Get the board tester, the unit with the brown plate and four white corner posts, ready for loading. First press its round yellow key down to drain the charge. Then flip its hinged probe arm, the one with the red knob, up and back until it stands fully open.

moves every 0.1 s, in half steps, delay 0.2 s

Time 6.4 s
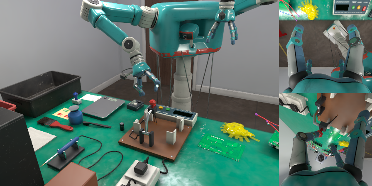C525 R504592453534579449585497553047t500470623i591500613m500530623r408500612e438512522 L590546490500600501404500471126t500573623i573500623m500427623r427500623e650501528

Ri504500496
hold
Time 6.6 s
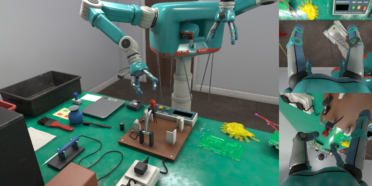C525 R502590451535577446585499553047t500470623i592500613m500530623r408500612e438511523 L590546490500600501404500471126t500573623i573500623m500427623r427500623e650501528

hold
R509520486498502501500t500502499i501500499m500497499e514512475
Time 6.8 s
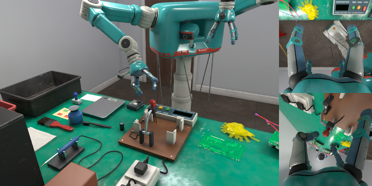C525 R502590450535577446585499553047t500469623i594500611m500530623r408500612e438511523 L590546490500600501404500471126t500573623i573500623m500427623r427500623e650501528

R519542472498504501500t500506498i498500502m500492498r498500498e522526457
R520544469t500505500i501500500m500495500r496500496
